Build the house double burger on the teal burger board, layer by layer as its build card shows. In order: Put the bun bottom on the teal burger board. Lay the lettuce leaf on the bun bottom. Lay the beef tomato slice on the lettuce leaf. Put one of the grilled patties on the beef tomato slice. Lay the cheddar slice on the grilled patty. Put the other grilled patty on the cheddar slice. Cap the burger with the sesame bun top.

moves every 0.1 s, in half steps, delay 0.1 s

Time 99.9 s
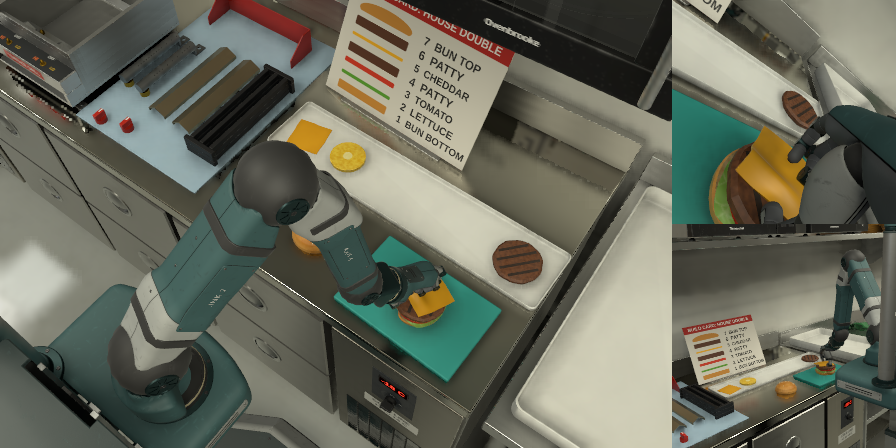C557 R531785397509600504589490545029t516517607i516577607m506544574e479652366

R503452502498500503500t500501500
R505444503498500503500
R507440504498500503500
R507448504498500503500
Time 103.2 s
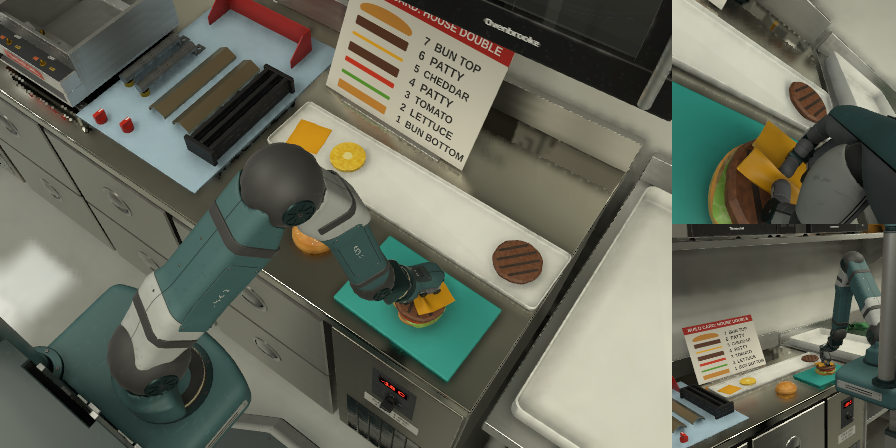C557 R533788397502600501589498545000t518536605i519555606m506544565e481654366

R491494495t500503500i500497500
R490496494m500501499
R488500493t501504499i501496499
R488502493
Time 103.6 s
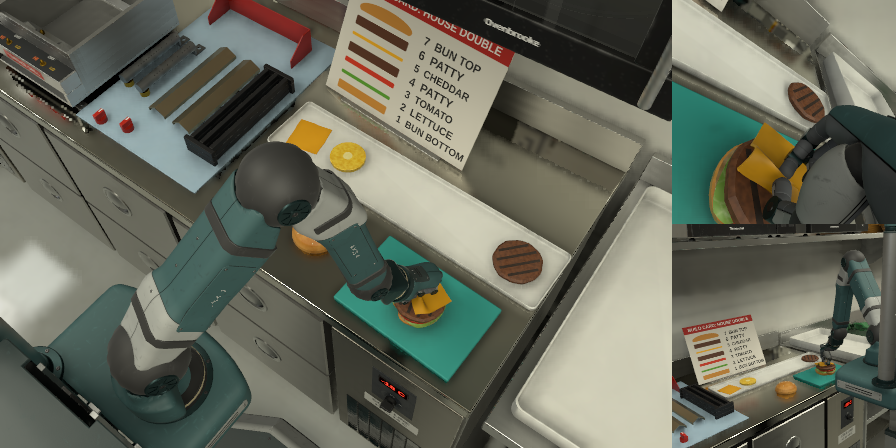C557 R532787396502600501589498545000t518538605i519554606m506545563e479652366

R490502494
R495504497t500504498i500496498
R498506499
Rt500499500i500501500m500499503
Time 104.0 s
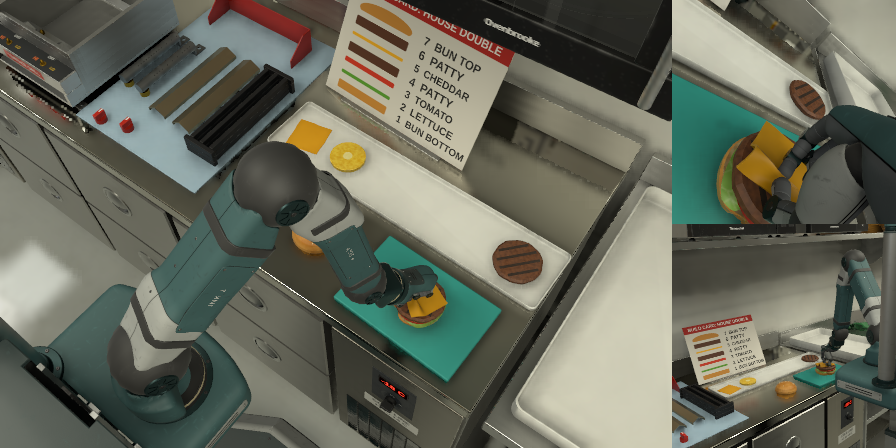C557 R530788395502600501589498545000t518538605i519553607m506545563e479652365

Rt499491501i498511501m500499506
Rt499487502i498518501m500497508
Rt499485502i498517501m500499508
Rt499487502i498511500m500500506
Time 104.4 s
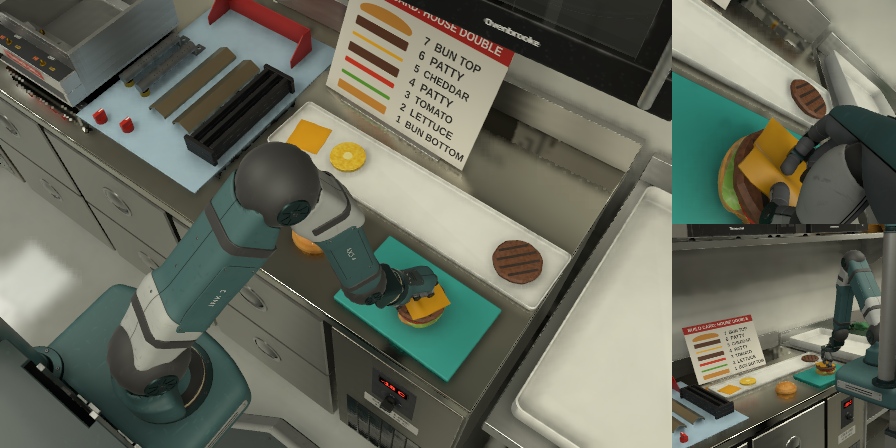C557 R529788395502600501589498545008t517531606i518563607m506543568e479653366

Rt499490500i499505500
hold
R500498500t500496499i500499500
R500484500t500502500
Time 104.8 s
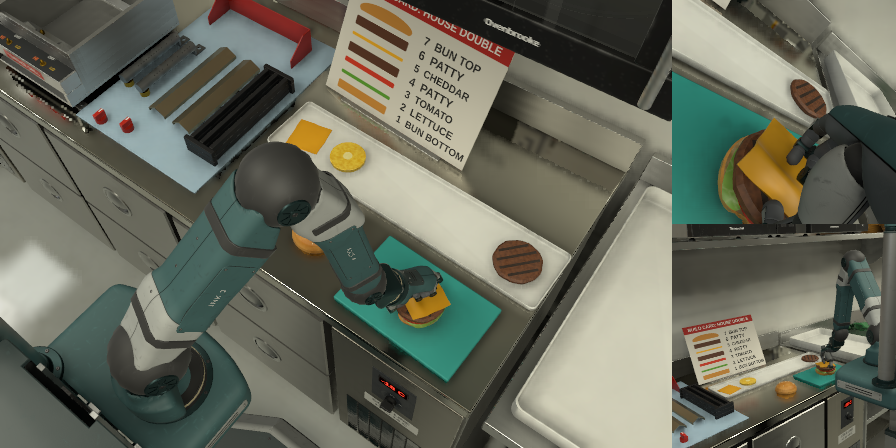C557 R529788395502600501589498545026t516518607i516574608m506543574e479653366

R500468500t500504500
R503456502
R508446502501500498500
R513438505
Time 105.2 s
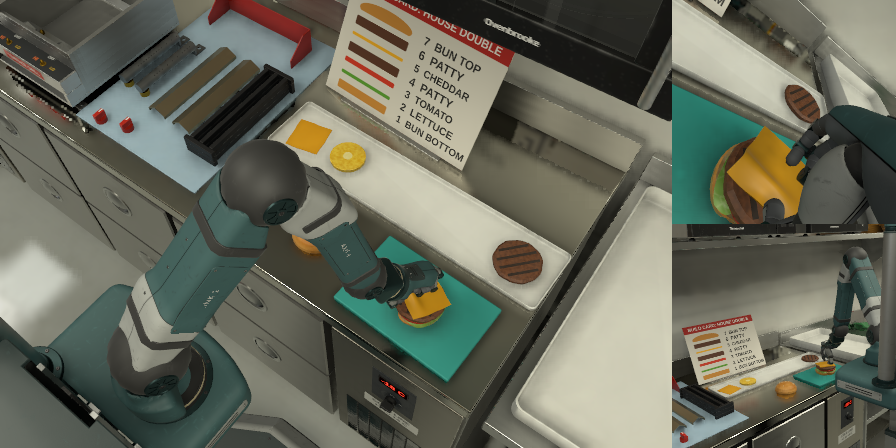C557 R530782395502600501589498545023t516520607i517573608m506543574e475648363

R515432506501500498500
R512444507502500497500
R509462505
R505482503
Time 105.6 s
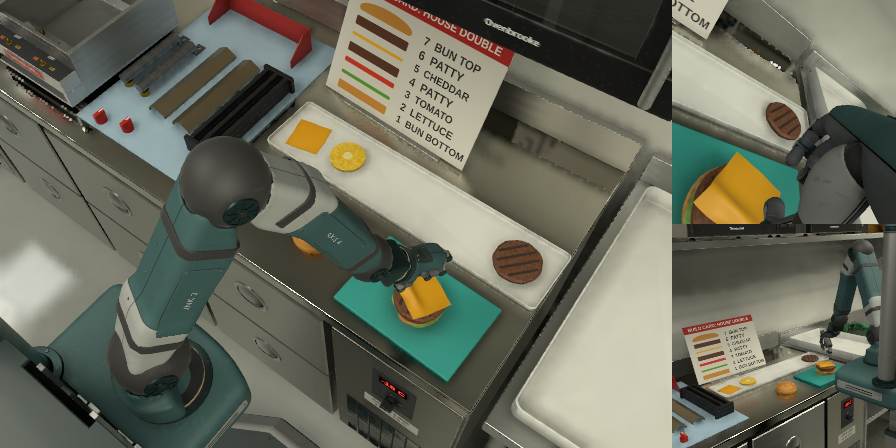C557 R532768396504600502589495545022t516521607i517573608m506543574e466642359

hold
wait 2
Rt501500501i500502501m500500501
Rt501490510i499515506m499505512
Rt501473514i501536507m498525534
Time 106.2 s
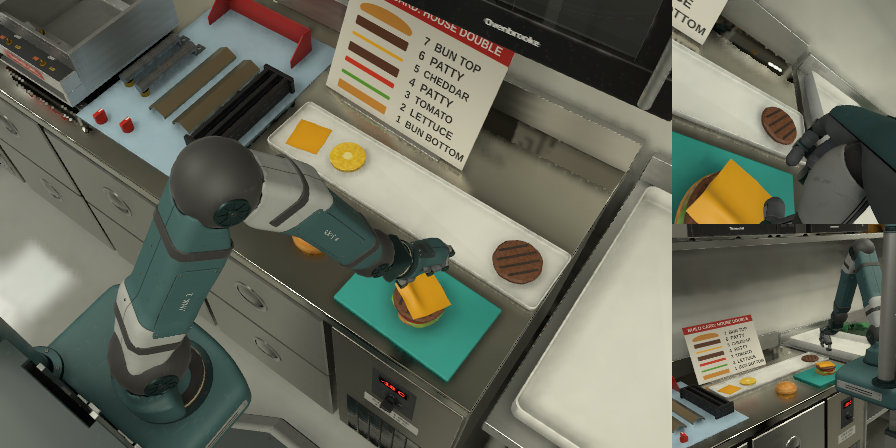C557 R533766397505600502589495545022t516521607i517573608m506543574e464641358

Rt500456507i503547500m497564538
Rt496454491i505540493m499578520
Rt495469487i504522492m500557501
Rt498486489m501527493
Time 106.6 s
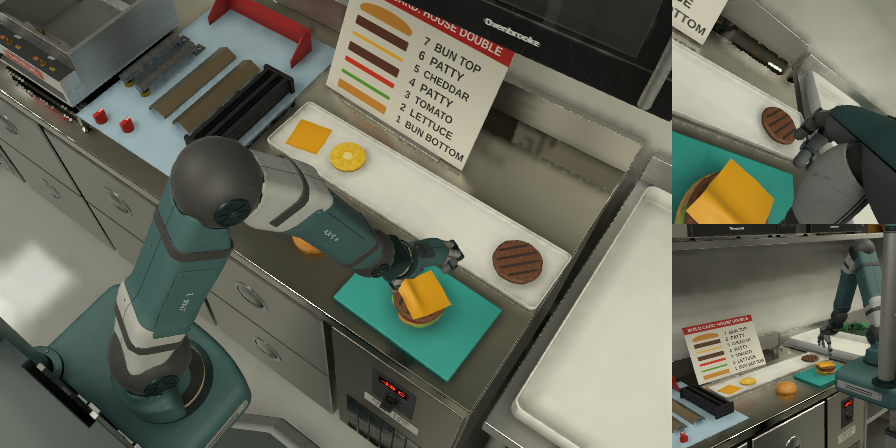C557 R533766397504600502589495545096t516479618i519621612m504600617e464641358

Rt501495494m500511495
Rt502498497
R508502502t501507507i500488510m500490509
R523506509t500511510m500488510
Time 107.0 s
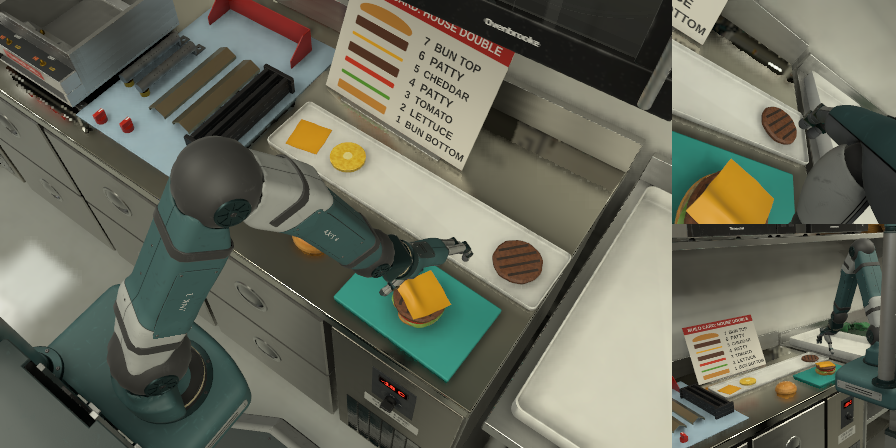C557 R533766397505600502589495545096t515464607i521629607m504629609e464641358

R543510518t500511508i500487509m500487509
R561516526499500502500t500509505i501493505m500494504
R578520533t500506503i501495503m500495503
R589522538i500496503m500495503
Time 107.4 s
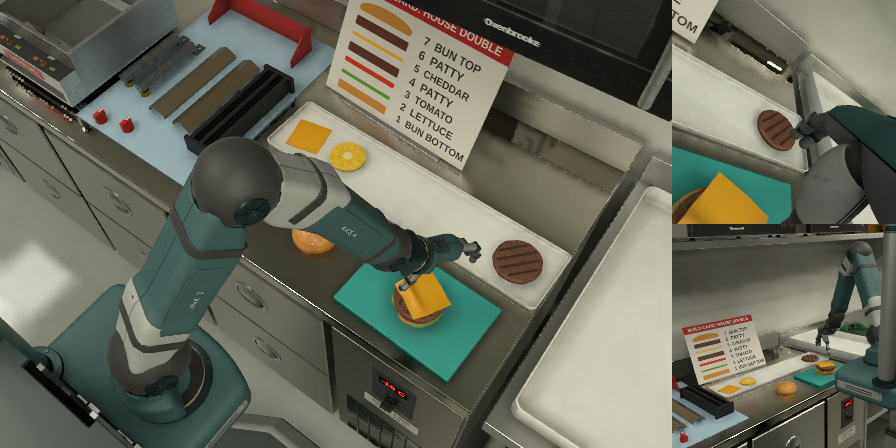C557 R542768401504600502589496545096t515476616i521615618m504616620e471645361

R593522540500502500500t500503502i500496503
R594522541t500503502i500499501m500500501
R595524539500500500500t500501499i500494502m500497501
R595524539500500500500t500497498i500499500m500499501
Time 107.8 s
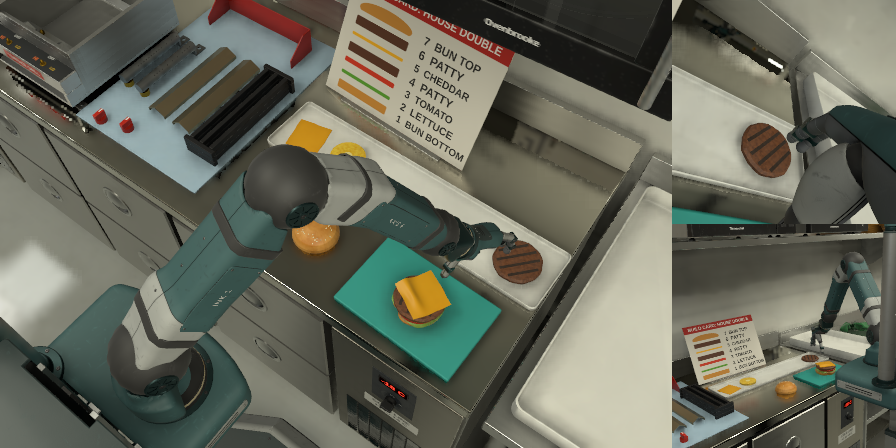C557 R562773410502600501590497544096t515481620i521611622m504612622e483656367

R589522538500502500500t500501501
R576518532
R559514525
R543510518500500500500
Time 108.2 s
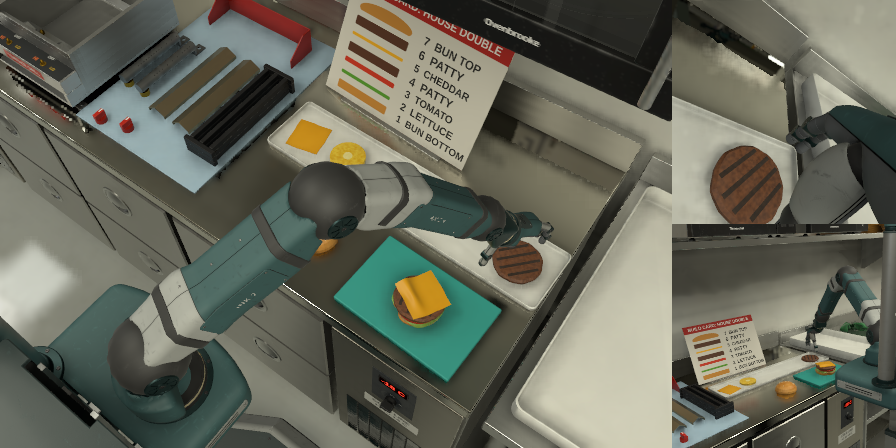C557 R580778418501600501590499544096t515482620i521610622m504611623e494671372

R525506510
R510502503501500498500
hold
hold
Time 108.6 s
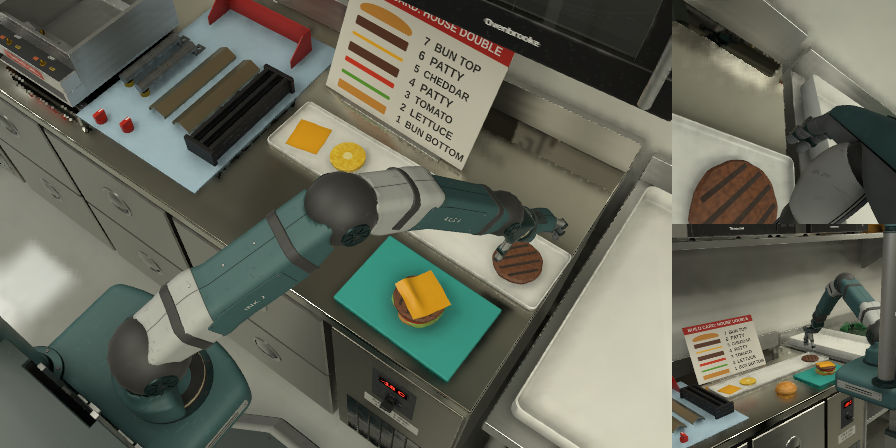C557 R587780421501600500590499544096t515483621i521610622m504611623e497677373

hold
R500514500
R497532501
R496548502
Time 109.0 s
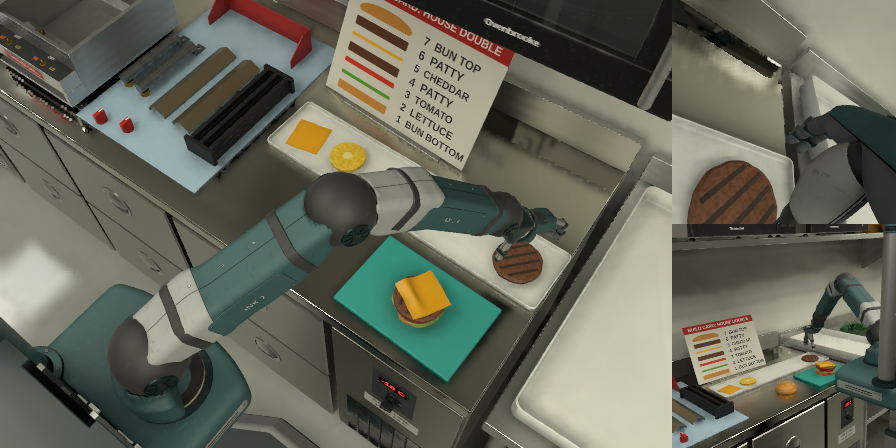C557 R587781421501600501590498544096t515483621i521610622m504611623e497678373

R496554502
R497550501
R498540499
R498532499
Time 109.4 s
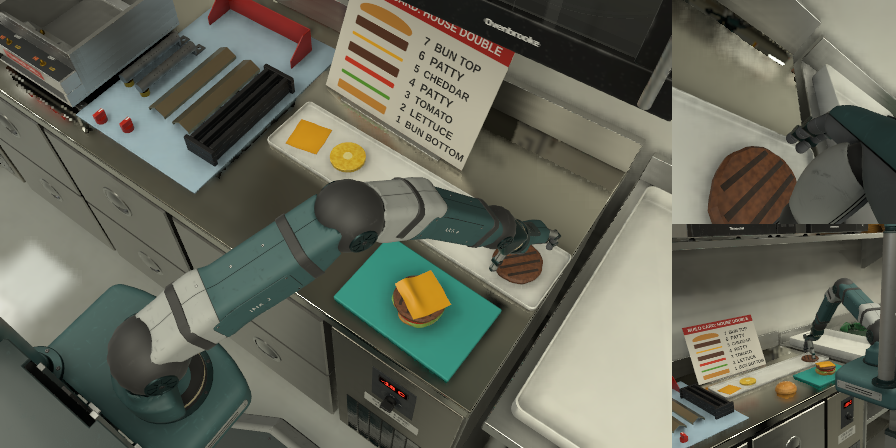C557 R586792421501600501590499544096t515483621i521610622m504611623e500684375

R500526500
R500514500
Rt500504502i500495503m500494502
R498504499t500506503
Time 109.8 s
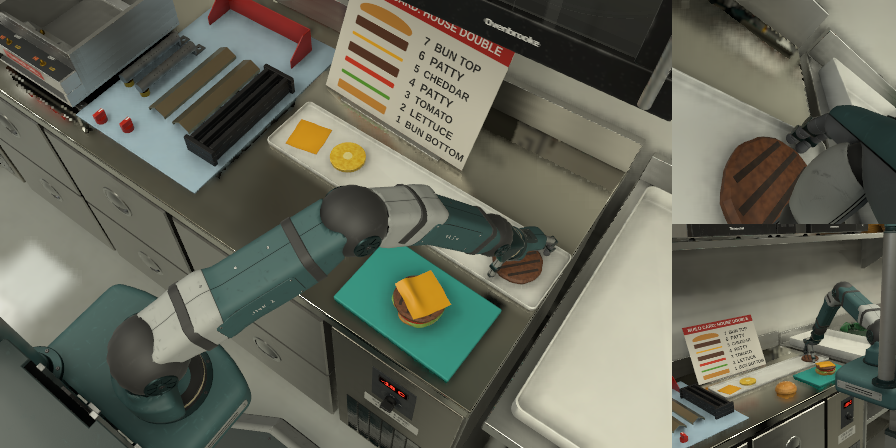C557 R586797421502600501590498544096t515483621i521610622m504611623e501687375

Rt500507502i500494502
R498504499t500506502i500497501
R499504502t500505502m500498500
R499504502t500513504i500494502m500495501
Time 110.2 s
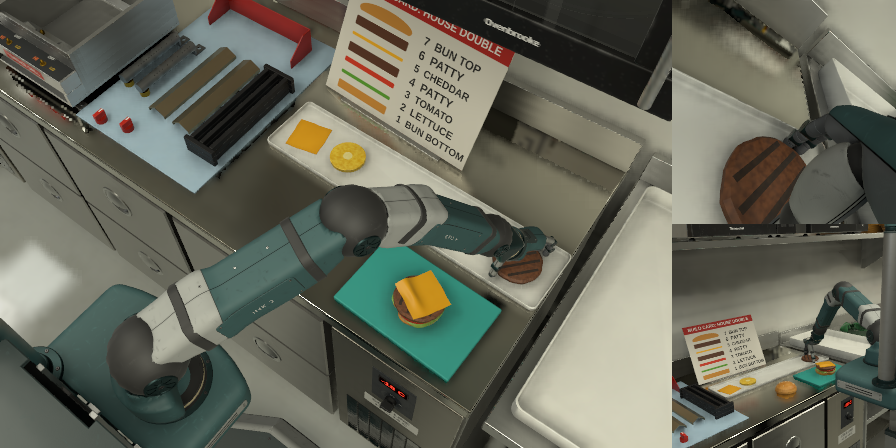C557 R586797421502600501590498544096t515487622i521604624m504609624e501687375

Rt500521504i500489503m500492501
Rt501524504i499487503m500490502
Rt501515503i500492502m500493501
R500506500t501507502i500496501m500497501
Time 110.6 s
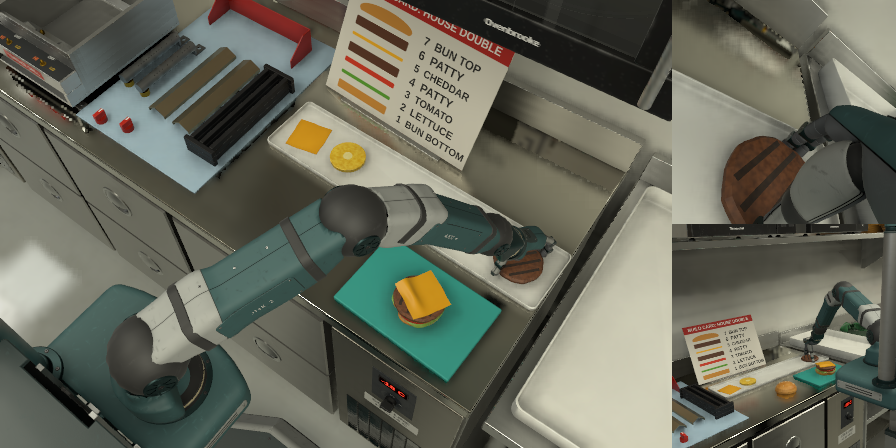C557 R586796421502600501590498544094t514493624i521601626m504603625e501687375

Rt501504501i500497501m500498501
hold
R498504499t500506501
R498504499500500500500m500498500
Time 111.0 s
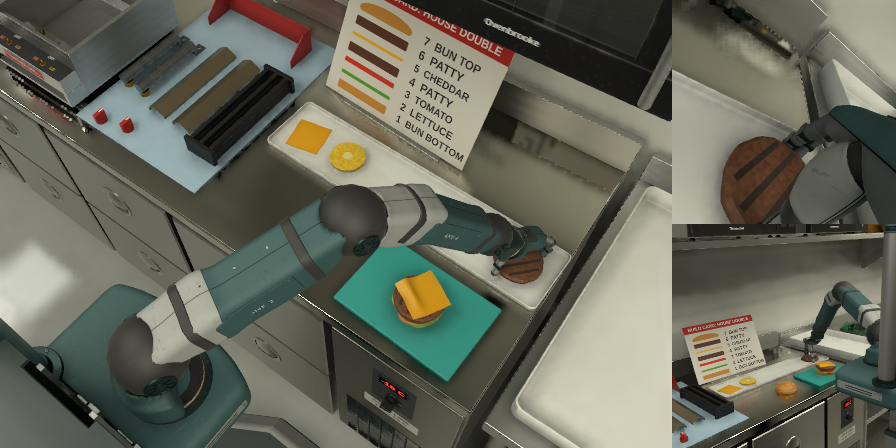C557 R586796421502600501590498544096t515492624i521602625m504603625e501687375

hold
R498502499
hold
R500500500
hold
R500500500
R500496500
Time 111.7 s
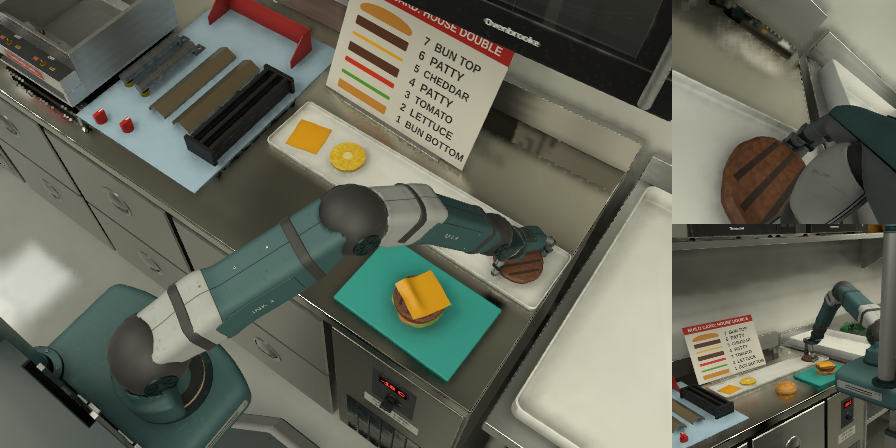C557 R586796421502600501590498544096t515492624i521602625m504603625e501687375

R500494500
R500492500
R500488500
R500484500
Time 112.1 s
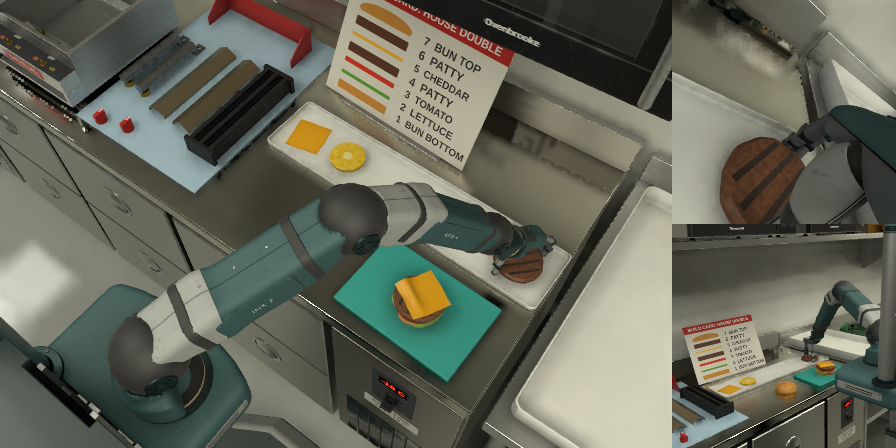C557 R586795421502600501590498544095t515492624i521602626m504603625e500686375

R500482500
R498478499
R498474499
R500470500
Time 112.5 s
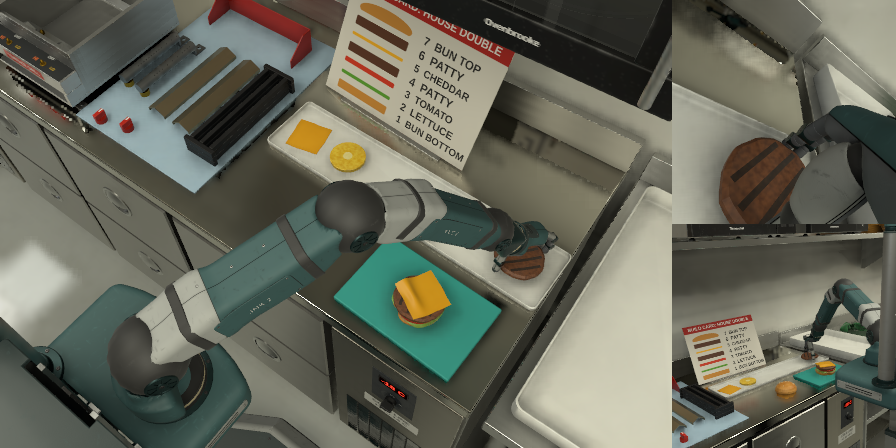C557 R586792421502600501590498544095t515492624i521602626m504603625e499683375

R500470500
R500470500
R500472500
R500476500
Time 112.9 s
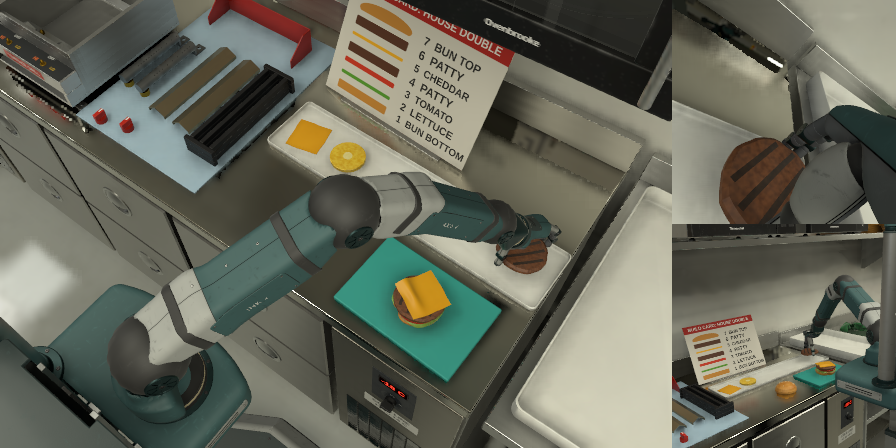C557 R586785421502600501590498544095t515492624i521602626m504603625e498679374

R500478500
R500482500
R500488500
hold
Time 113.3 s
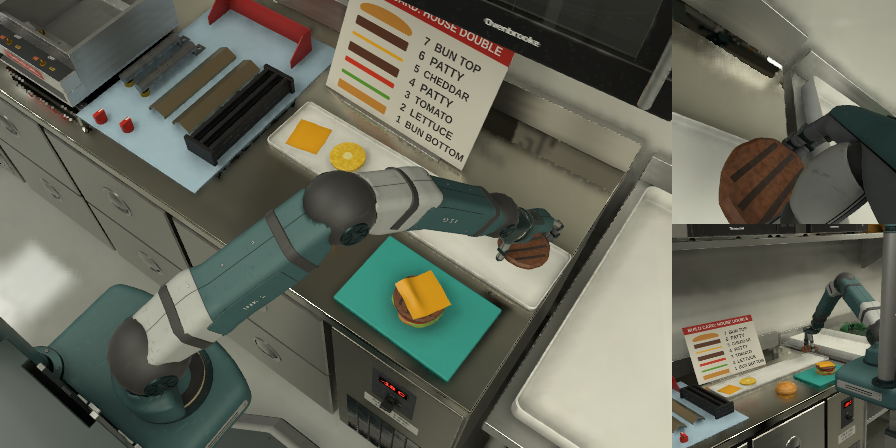C557 R586780421502600501590498544095t515492624i521602626m504603625e496676373

R500496500
hold
hold
hold
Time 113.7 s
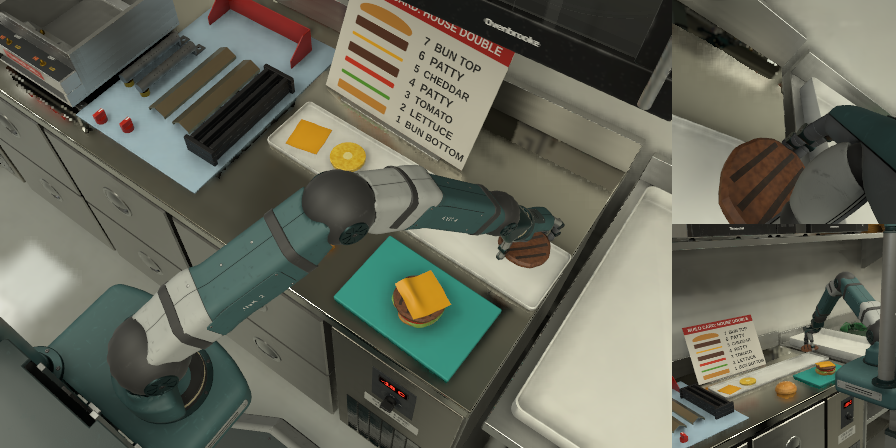C557 R586780421502600501590498544095t515492624i521602626m504603625e496676373

R493498496
R483496493
R475494488
R467492485
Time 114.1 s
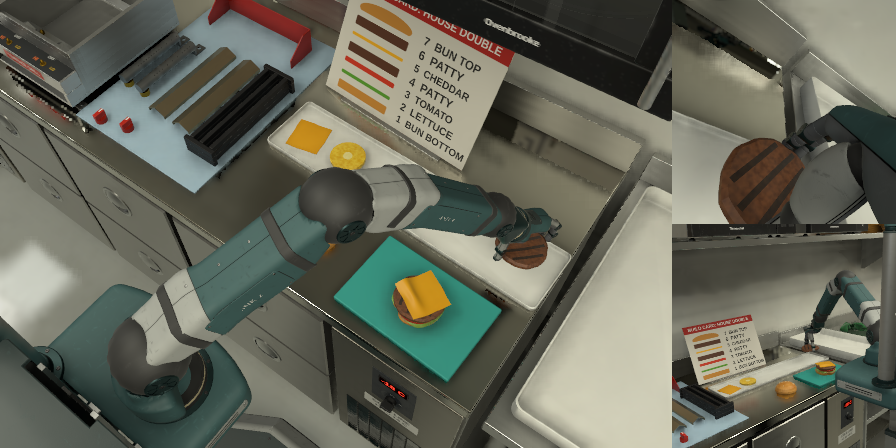C557 R583779420502600501590498544095t515492624i521602626m504603625e495674373

R455490481
R447490476
R438490471
R432490470
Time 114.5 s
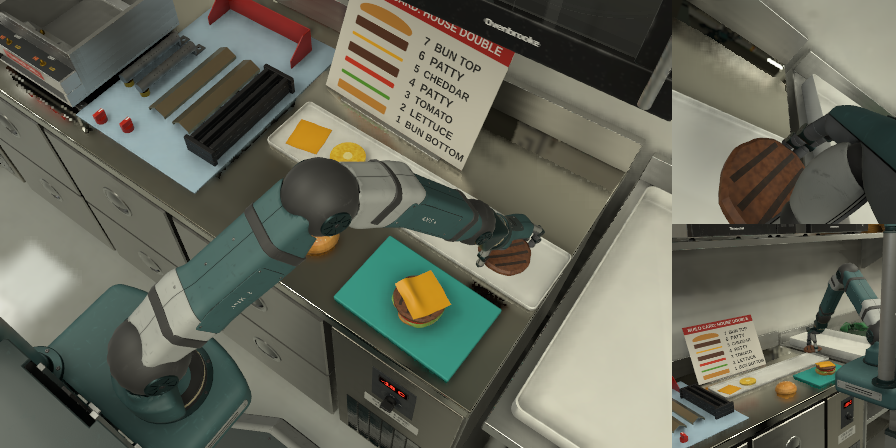C557 R573777415502600501590497544095t515492624i521602626m504603625e491666371

R429490471
R429492471499498502500
R429496468
R429498468
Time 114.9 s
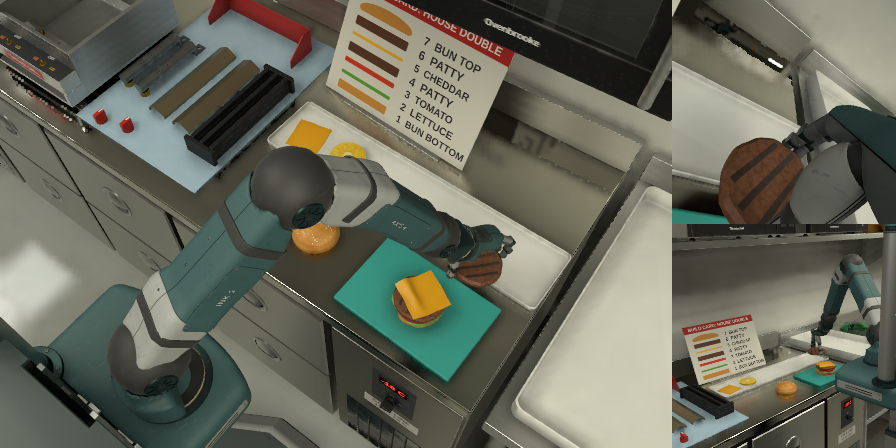C557 R558775408503600501589497545095t515492624i521602626m504603625e483656367

R430498469
R432500470
R437500473
R445502475
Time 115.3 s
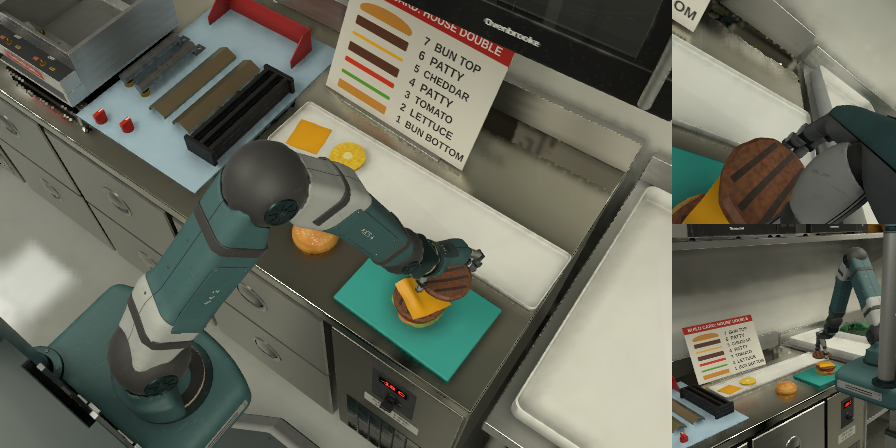C557 R543775401502600501589497545095t515492624i521602626m504603625e476649364

R455508481
R469516486
R482524492
R489526496
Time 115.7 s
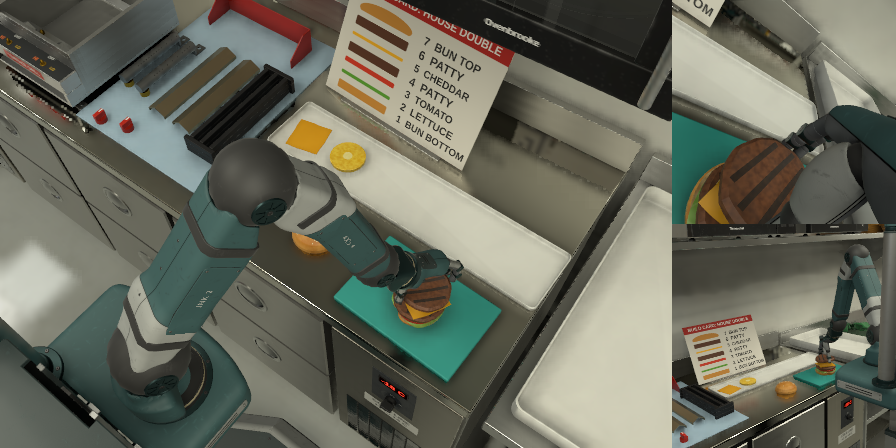C557 R534778397502600501589498545095t515492624i521602626m504603625e473647362

R495524497
R498518499
R500512500
hold
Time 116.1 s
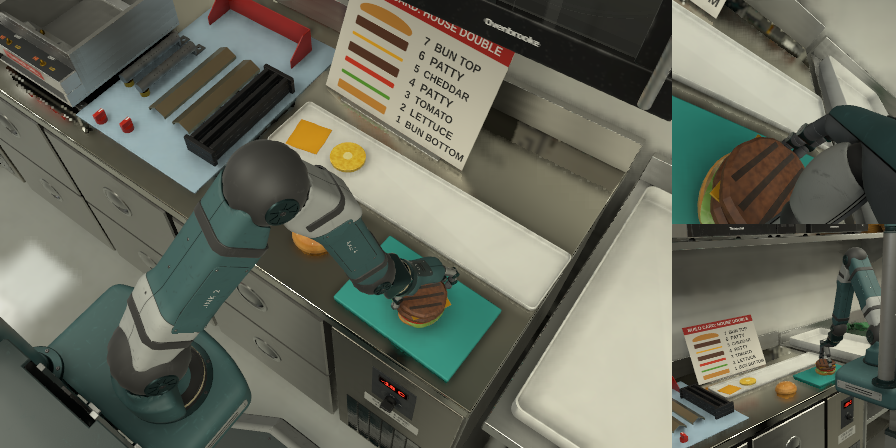C557 R533783397502600501589498545095t515492624i521602626m504603625e476650364

hold
hold
Rt501505501i500498500m500499500
Rt501498499i500503498m500504498
Rt500491497i500509496m500509497
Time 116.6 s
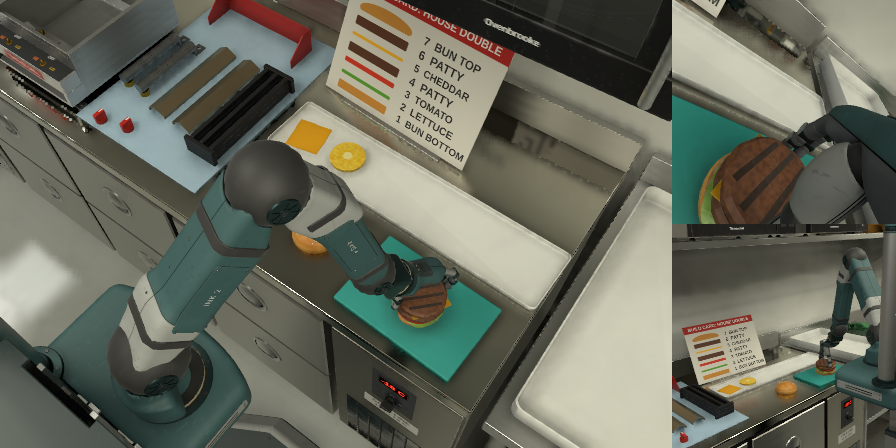C557 R533783397502600501589498545096t515492624i521602625m504603625e477650364

Rt500490496i500510496m500510497
Rt500491496i500508496
Rm500503499
Rt502498499
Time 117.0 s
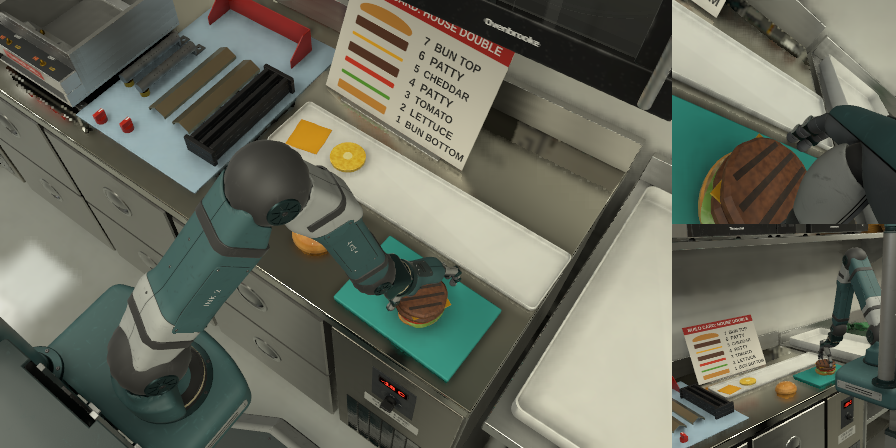C557 R533783397502600501589498545096t515482620i522612621m504613622e477650364

hold
hold
Rt499500500
Rt498500500
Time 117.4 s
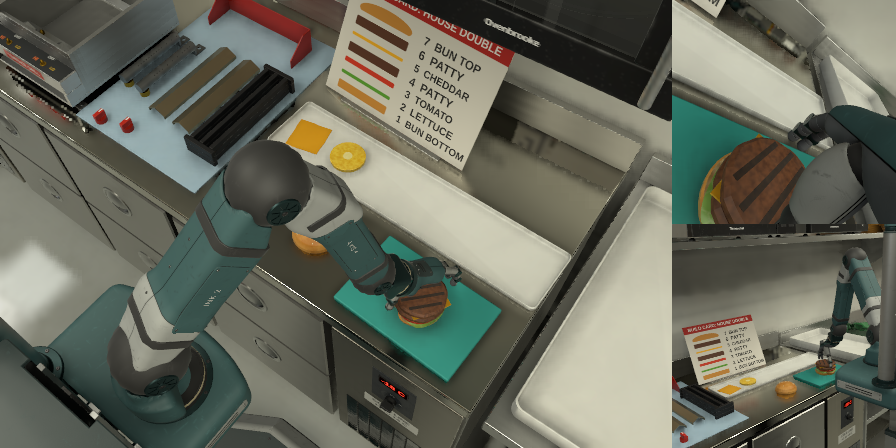C557 R533783397502600501589498545096t517480619i522613620m504614622e477650364

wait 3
R500492500
R500480500
R500464500
R500446500
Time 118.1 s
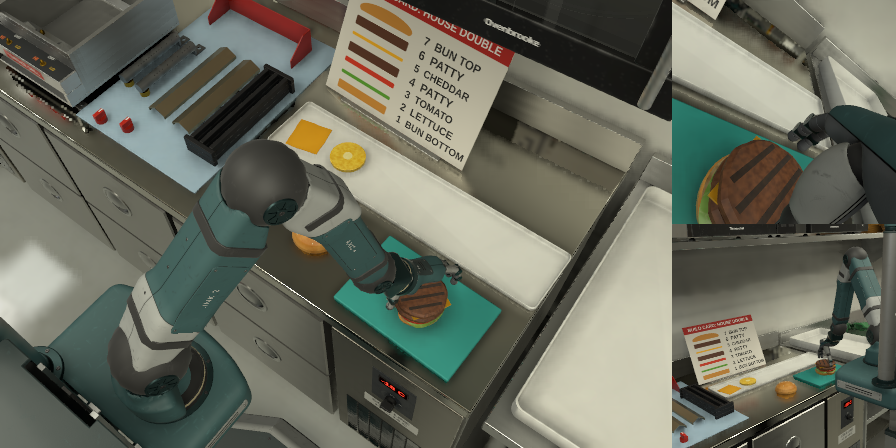C557 R533781397502600501589498545096t515480619i522613620m504614622e475649364

R500438500
R500440500
R500450500
R502464501499500502500
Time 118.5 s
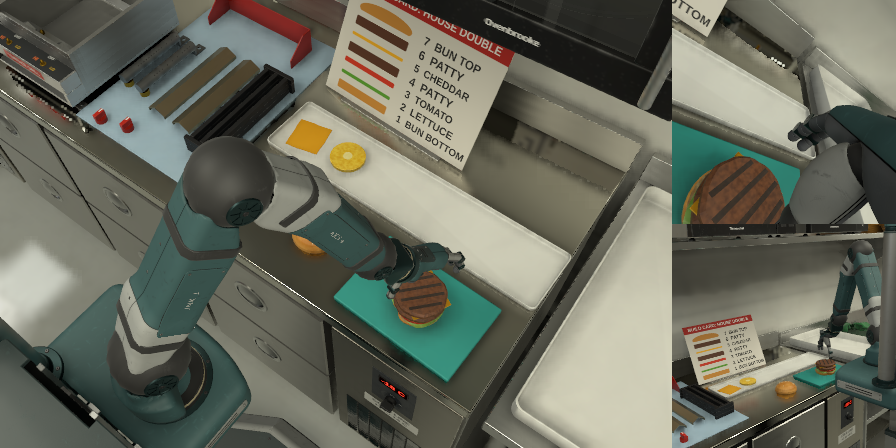C557 R533769397502600501589498545096t515480619i522613620m504614622e466642359

R502478501
hold
hold
hold
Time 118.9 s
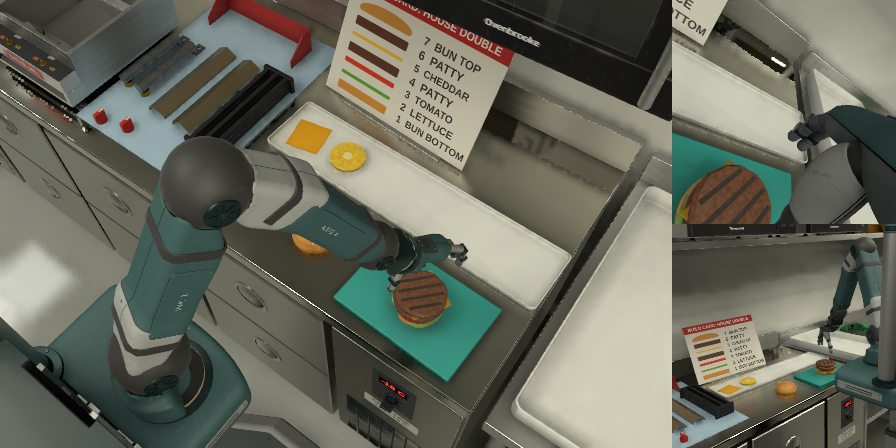C557 R533763397501600501589499545096t515480619i522613620m504614622e462640357

R492504514500496500500t499496498i500504498m500504497
R480506530500490500500
R467510548500486500500
R457514563500482500500t500499499
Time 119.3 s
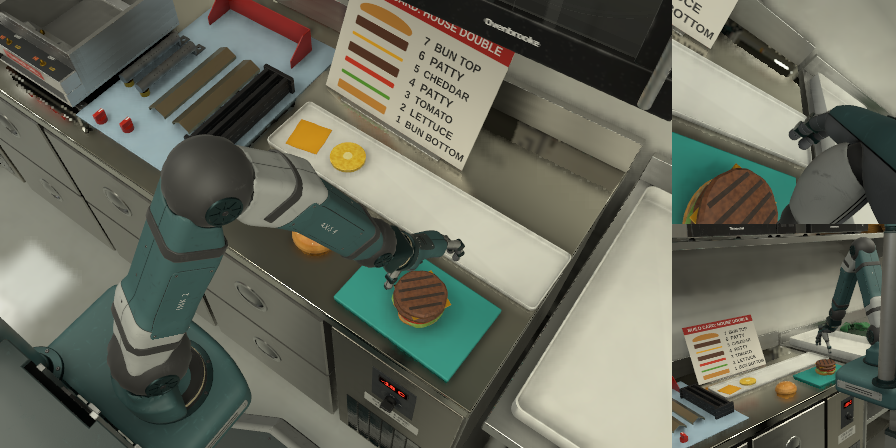C557 R532764399501600501588499547096t515479618i522615619m504616620e462640358

R443516574500478500500
R435518580500476500500t500500499
R428518581500474500500t501500500
R423518578502474501500
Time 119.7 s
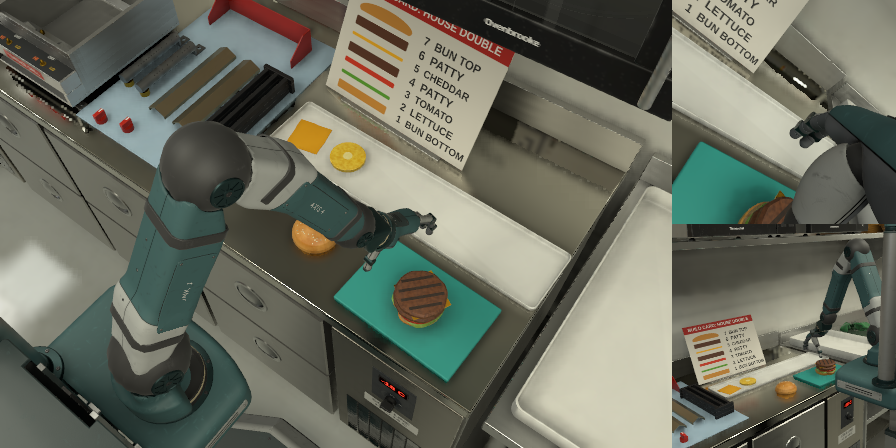C557 R520767414501600500579499561096t515477617i522617618m504618619e461641365

R418520573502476501500
R414520568502476501500
R412518564502474501500
R409518561502474501500
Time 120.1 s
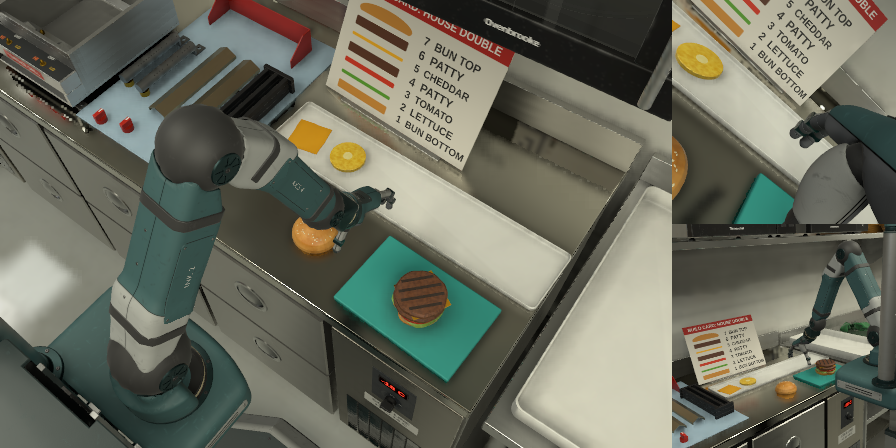C557 R503771429501600501566498575096t516477617i522617618m504618619e457643372

R415516550502478501500
R426514540502482501500
R442510529499486502500
R461506519499490502500
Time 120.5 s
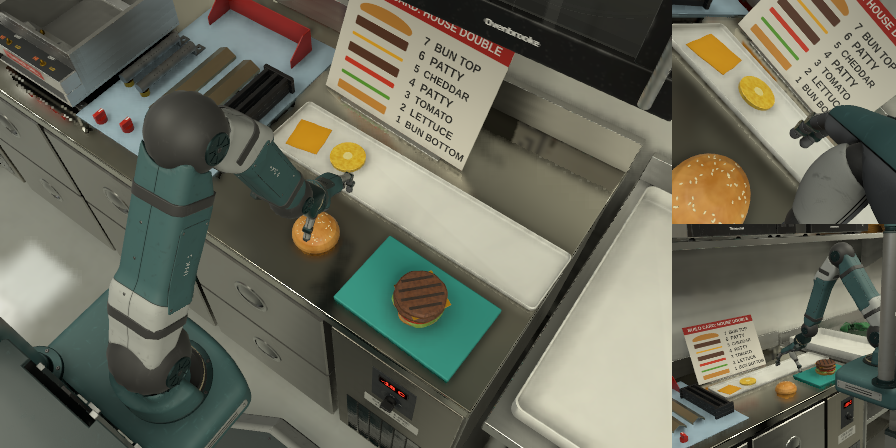C557 R486775439501600501552498585096t516477617i522617618m504618619e453644379

R478504510
hold
hold
hold
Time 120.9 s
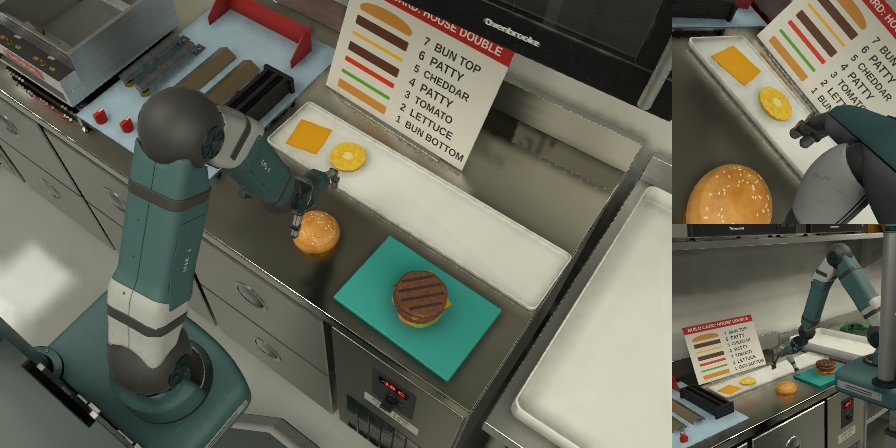C557 R481776442501600501548499587096t516477617i522617618m504618619e451644380

R500514500
R502530501
R502540501
R503544499
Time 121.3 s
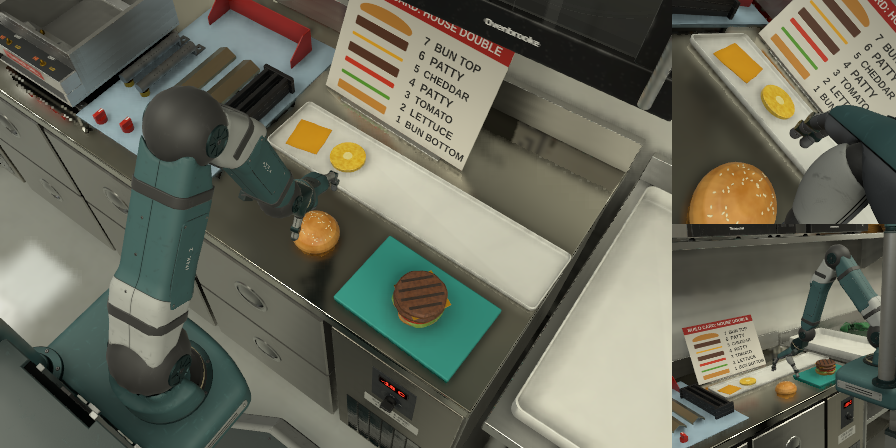C557 R481779442501600501548499587096t516477617i522617618m504618619e452646383

R503544499
R500540500
R500538500
R500538500
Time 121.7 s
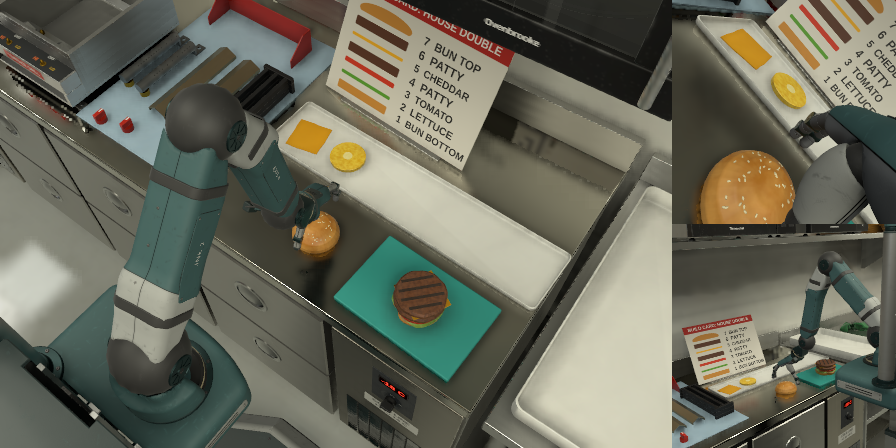C557 R481789442501600501549499587096t516477617i522617618m504618619e456653390

R501534498
R500526500
R500514500
hold
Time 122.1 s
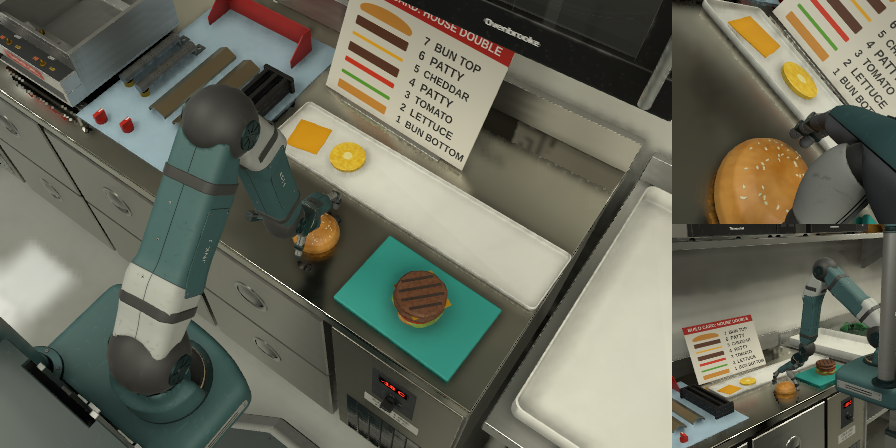C557 R481796442501600501549499587096t516477617i522617618m504618619e459658395

hold
Rt500504502i500493504m500494504
Rt500512506i500487507m500488507
Ri500487507m500488506
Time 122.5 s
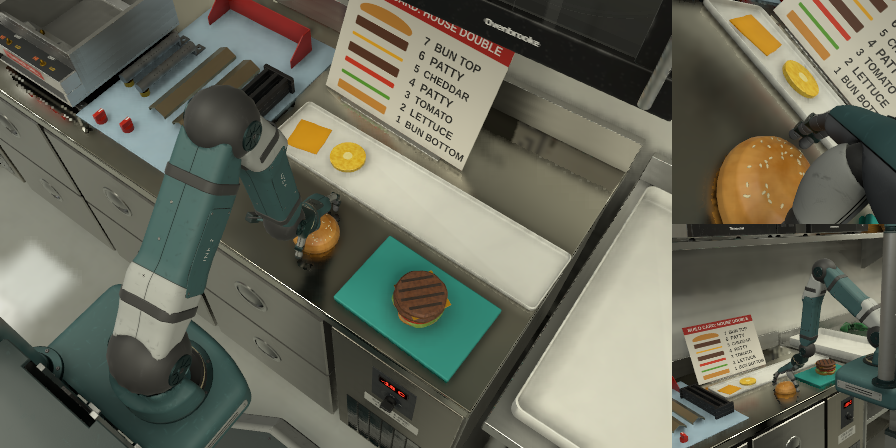C557 R481797442501600501549499587096t515479618i522614620m504615621e459659395

Rt500508504i500493503m500489503
Rt500505502i500496502m500495501
Rt500504501i500498500m500497500
Rt500504501
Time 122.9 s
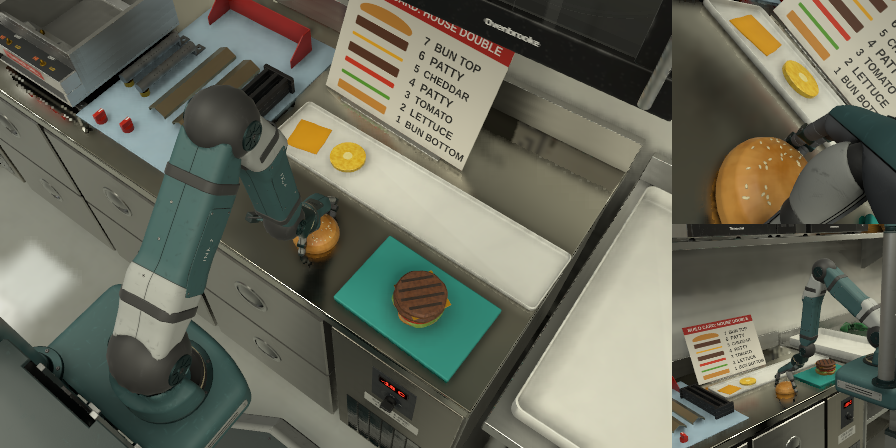C557 R481796442501600501549499587096t515489623i521602625m504603625e459659395

Rt500501500
Rt500503501i500496501m500496500
hold
hold
Ri500499500
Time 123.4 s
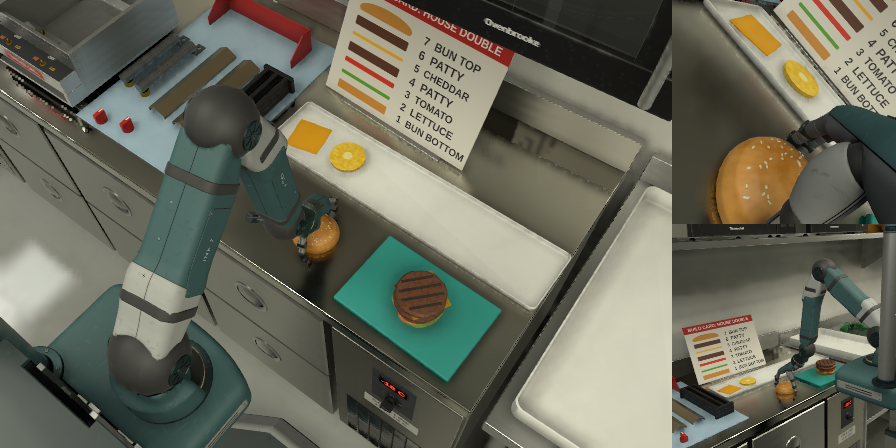C557 R481797442501600501549499587094t515491624i521600626m504600625e459659395

R500494500
R500484500t500501500
R500476500
R500474500
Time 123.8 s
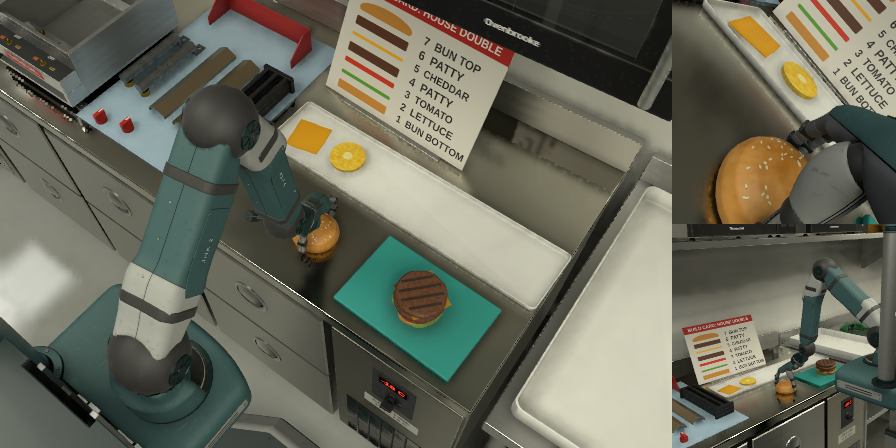C557 R481795442501600501549499587093t516491624i521599625m504599625e459658394

R500466500t500502501i500499500
R500456500
R500452500
R500460500
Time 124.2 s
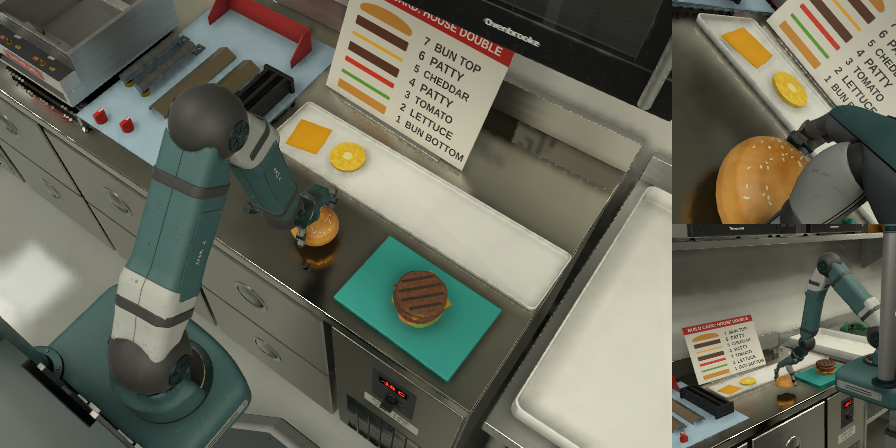C557 R481787442501600501549499587093t516491624i521599625m504599625e456652389

R500476500
R500490500
hold
hold
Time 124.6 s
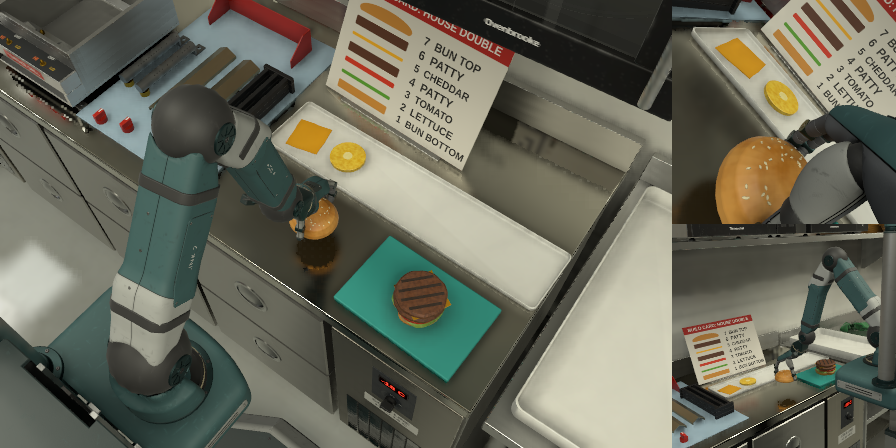C557 R481782442501600501549499587093t516492624i521599625m504599625e454648385

R509494492500502500500
R519486483500506500500
R529480473500510500500
R539476465500514500500
